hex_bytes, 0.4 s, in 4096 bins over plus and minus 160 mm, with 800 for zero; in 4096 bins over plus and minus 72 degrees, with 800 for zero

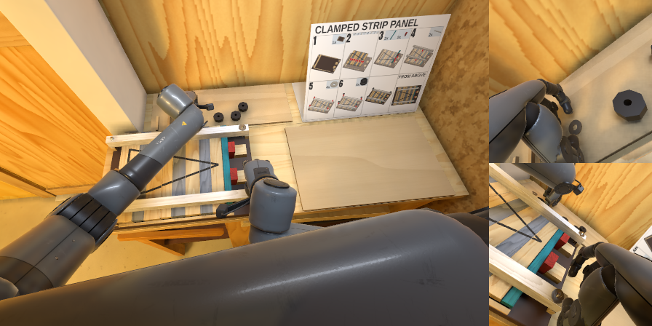R 20 574 220, -1 100 0, -8 0 100, 19, tips 17 22 108, 26 71 109, 6 43 74, -13 40 66. L -179 661 523, 1 100 1, 14 0 -99, 19, tips 17 -22 108, 26 -71 109, 6 -44 75, -13 -40 67. Base. Head -12 63. Camera 679, 0 89 45, 100 0 0

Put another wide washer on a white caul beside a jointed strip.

800800800800800800CD28008008008008008008008008008008008008037FF85F800800800CBF800800800800800800800800800800800800800800800800800
